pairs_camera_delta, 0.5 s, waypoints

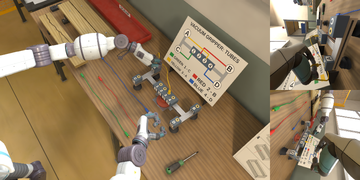R 124 152 1102, 84 -7 54, -36 -81 46, 9, tips 24 37 134, 26 79 135, 9 54 93. L 143 -168 1426, 78 4 63, -48 -61 63, 0, tips 24 -44 134, 27 -70 136, 9 -56 79. Camera 1229, 0 -56 -83

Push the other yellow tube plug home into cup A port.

R: position x=+0 y=+0 z=+0 grip=+1 index index_x=+0 index_y=+0 index_z=+0 middle middle_x=+0 middle_y=-1 middle_z=+0 | L: position x=-1 y=+5 z=+6 rotation rx=+6.5 ry=+1.5 rz=-1.0 thumb thumb_x=+1 thumb_y=-8 thumb_z=-4 index index_x=+1 index_y=+7 index_z=-4 middle middle_x=+0 middle_y=+0 middle_z=+0
